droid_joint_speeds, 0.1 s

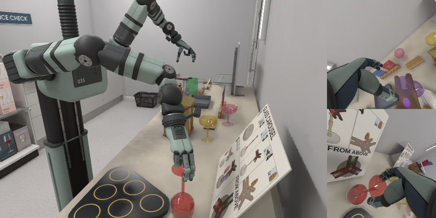R joints 106 -8 37 51 66 -9 15, 655 -138 168, 2 -2 -100, 71 -71 3, 57, tips 12 5 104, 20 74 105, 5 75 106, -8 34 50. L joints 148 9 -96 113 -68 -12 -16, 294 559 358, 0 1 -100, -88 -48 -1, 78, tips 12 6 104, 20 -85 105, 6 -85 105, -8 -34 55. Torso joints 815. Base. Camera 881 -578 513, -52 79 -33, 84 54 -1

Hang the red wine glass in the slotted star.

[0.24, 0.04, 0.04, 0.08, 0.09, -0.13, -0.09, 0.48, 0.000, 0.000, 0.000, 0.000, 0.000, 0.000, 0.000, 0.000, 0.000, 0.000, 0.000, 0.000, 0.00, 0.00, 0.00, 0.00, 0.00, 0.00, 0.00, 0.03, 0.000, 0.000, 0.000, 0.000, 0.000, 0.000, 0.000, 0.000, 0.000, 0.000, 0.000, 0.000, 0.000, 0.000, 0.000, 0.00]
